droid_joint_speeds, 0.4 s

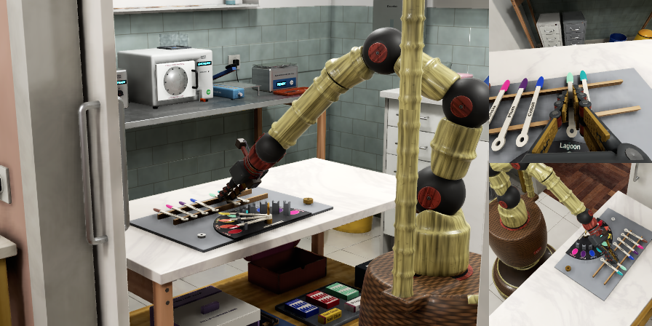R joints -19 -16 66 85 75 -16 118, 678 143 40, 76 -2 -65, -2 -100 1, 10. Torso joints 32. Camera -992 1401 648, 76 -61 -24, -63 -78 -1

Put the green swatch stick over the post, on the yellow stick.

[-0.01, -0.03, -0.32, 0.28, 0.17, 0.05, -0.22, 0.95, 0.000]
